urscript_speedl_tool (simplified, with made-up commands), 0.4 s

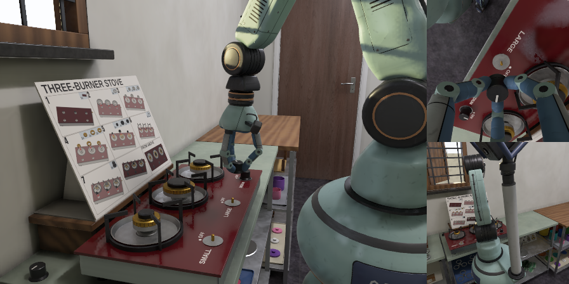R 57 239 783, -4 100 4, -98 -5 19, 21, tips 0 -19 146, 16 9 146, -16 9 145. Base. Camera 408, 0 23 97, 100 0 0

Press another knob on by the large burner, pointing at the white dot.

speedl(in_tool([0.010, 0.006, 0.014, 0.01, 0.09, -1.34]), a=5)
rq_move(244)
set_thumb([0.000, 0.000, 0.000])
set_index([0.000, 0.000, 0.000])
set_middle([0.000, 0.000, 0.000])
set_base([0.000, 0.000, 0.000])
